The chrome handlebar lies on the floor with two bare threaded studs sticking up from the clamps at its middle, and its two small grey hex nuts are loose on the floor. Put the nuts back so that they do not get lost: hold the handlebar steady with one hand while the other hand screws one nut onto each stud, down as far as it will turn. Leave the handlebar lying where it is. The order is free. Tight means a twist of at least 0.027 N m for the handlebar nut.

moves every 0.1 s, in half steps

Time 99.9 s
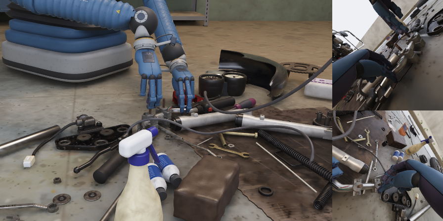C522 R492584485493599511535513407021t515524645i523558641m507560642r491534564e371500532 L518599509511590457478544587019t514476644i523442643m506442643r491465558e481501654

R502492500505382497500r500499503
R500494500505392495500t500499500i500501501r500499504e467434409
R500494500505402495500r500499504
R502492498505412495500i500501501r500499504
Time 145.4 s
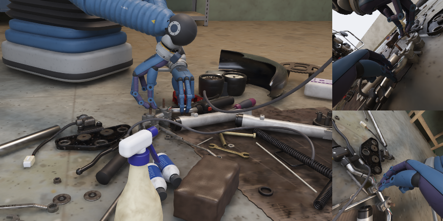C522 R491585483508600500402508519007t515528644i523548640m507552643r491536557e416499549 L518599510511590457477544587019t514476644i524442642m506442643r491465558e480501655

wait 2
R502496502 L498496498
Rt499510500m499492496
R500498502500494500500t500503500i500499500m500498499 Lt502476498i497514494m499512494
R500498502500486500500t500499500i500501500m500501500
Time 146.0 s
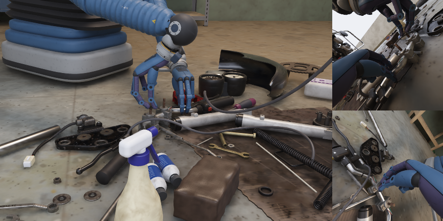C522 R492585483508600500402507518008t515528645i523548640m507553643r491536557e416499549 L518599510511590458477544587019t514476645i524442642m507442643r491465558e480501655

R500496502502464500500
R500496500502438498500t499499500i500501500m500501500
R500498500502410498500t499499500i500501500e435512474
R502496500503390497500t499497500i500503500m500504500
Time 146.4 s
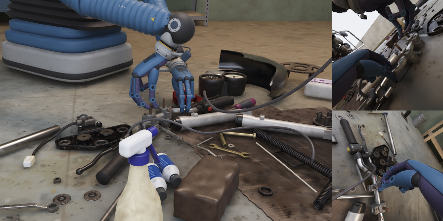C522 R492585483508600504403508476012t516526644i523550641m507554643r491536557e407501546 L518599509511590458477544587019t514476644i523442642m506442643r491465558e481501655

R500496500503380497500t499494500i500509500m500508499r500498504
R500496500503378497500t499494500i500510501m499508499r500496508e398498445
R500496500503378497500t499497500i500507501m499503500r500496508
R500496500503378497500t500501500i500502501r500499507e403476432
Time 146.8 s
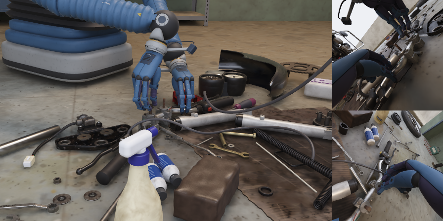C522 R492585483501599512456511411027t515519645i523560642m506562642r491532565e386501535 L518599509511590458477544587019t514476644i523442642m506442643r491465558e481501655

R500496502503376497500t500503500r500500505
R500496502503376495500e419456424
R500496502505378495500
R500494500503382495500r500500501e453438416
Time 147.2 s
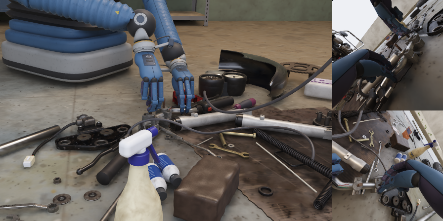C522 R492586484492599511542514410023t515522645i523560642m506561642r491532570e369492520 L518599509511590458477544587019t514476644i523442642m506442643r491465558e480501654

R500494500503392495500
R498496500503400497500
R498494500503410497500 Lt503477499
R498492498503424497500
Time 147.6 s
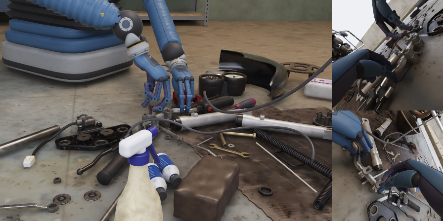C522 R492586484487599505592514463023t515522645i523560642m506561642r491532570e366479504 L518599509511590458477544587019t514476644i523442642m506442643r491465558e480501654

R500494500503432497500e529442446
R500496500503434497500
R498494498503434497500
R498494500503436497500 Lt502476498
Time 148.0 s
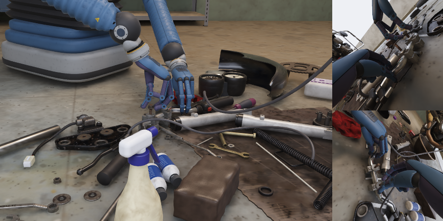C522 R492586484487599500599513510023t515522645i523560642m506561642r491532570e371468495 L518599509511590458478544587019t514476644i523442642m506442643r491465558e481501655

R500494498502436498500
R500494500502434500500
R500494502502426500500
R499496504502418500500
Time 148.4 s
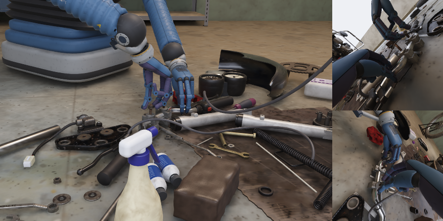C522 R492585483489599496582511557023t515522645i523560642m506561642r491532570e378468495 L518599509511590457478544587019t514476644i523442642m506442643r491465558e481501655

R498496502502408500500e575504516
R500494500503394497500 Lt502477499
R498494500503384497500
R496496501502380500500e607490521
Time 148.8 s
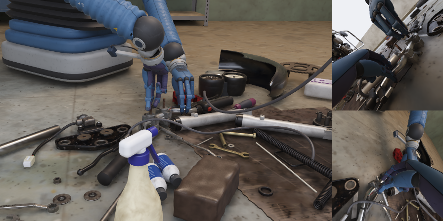C522 R492585484497600492520508598023t515522645i523560642m506561642r491532570e393468498 L518599509511590457478544587019t514476644i523441642m506442643r491465558e480501654

R498494498500398500500
R500494498500444502500
hold
R500496498
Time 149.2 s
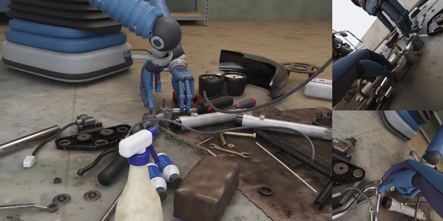C522 R491585484501600493474507596023t515522644i523560642m506561642r491532570e404466499 L518599509511590458478544587019t514476644i523442642m506442643r491465558e480501655

hold
hold
Rt500503500i500498500m500497500
R500496500498504500500t500505500i500496500m500494500
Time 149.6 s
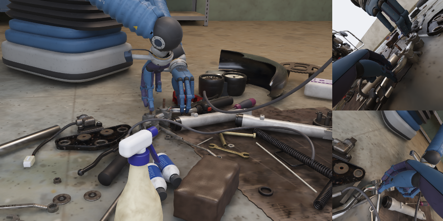C522 R492585483500600492474507596022t515523644i523560642m506560643r491532570e404466499 L518599509511590457477544587019t515475645i523441642m506442643r491465558e480501655

R500496502498510500500i500496500
R500494502500518500500t500499500i500496500m500494500
R500494502500534500500t500499500i500496500
R500496500498552500500t500500499i500498500m500499499 Lt502476499
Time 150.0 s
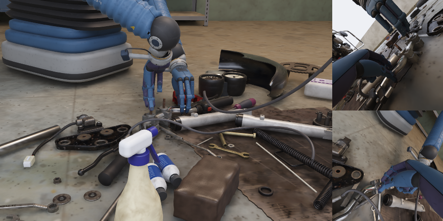C522 R492585484499600492489508599015t515524644i523554642m506553643r491532570e402467499 L518599509511590458478544587019t514476645i523442642m506442643r491465558e481501655

R498498500496580501500t500507500i500499499m500498498r500500499e445512494
R500496500496604501500t501513500i499497498m500495497r500500496
R500496500498610500500t501517500i499495498m500493497e420510489 Lt502473498i498515494m500513494
R500498500498604500500r500500496 Lt502471497i498516494m499514493
